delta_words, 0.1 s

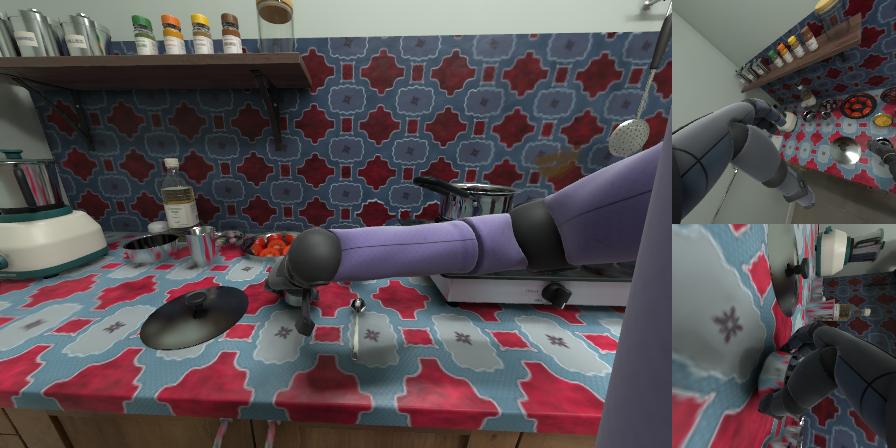R -77 265 393, 25 74 62, -93 0 37, 58, tips 18 3 106, 26 76 106, 7 76 106. L -143 -361 159, -4 100 4, 68 5 -73, 83, tips 17 11 104, 26 -92 107, 7 -92 107. Camera 291, 0 30 95, 100 0 0

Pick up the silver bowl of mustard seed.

R right 2 up 18 away 1 cw 1 close 15t499518499i500487498m500493499 L right 0
